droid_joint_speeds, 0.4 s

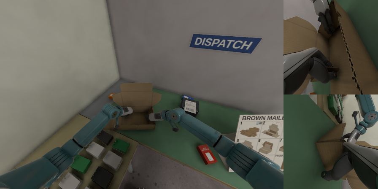R joints 51 20 -65 73 68 -36 -77, 567 -15 23, 59 10 -80, -16 99 0, 52, tips 15 13 124, 21 80 125, 4 81 125. L joints 29 22 -30 89 26 -54 -30, 566 181 16, 32 24 -92, -64 77 -2, 0, tips 12 -29 123, 19 -41 122, 4 -43 123. Torso joints 318. Base. Camera 146 11 602, 75 10 -65, 13 -99 0

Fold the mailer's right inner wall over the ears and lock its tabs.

[0.00, 0.00, 0.00, 0.00, 0.00, 0.00, 0.00, 0.74, 0.006, 0.057, 0.000, 0.002, -0.001, 0.000, 0.001, -0.040, -0.006, 0.00, 0.00, 0.00, 0.00, 0.00, 0.00, 0.00, 1.00, 0.000, 0.000, 0.000, 0.000, 0.000, 0.000, 0.000, 0.000, 0.000, 0.000, 0.000, 0.000, 0.000]
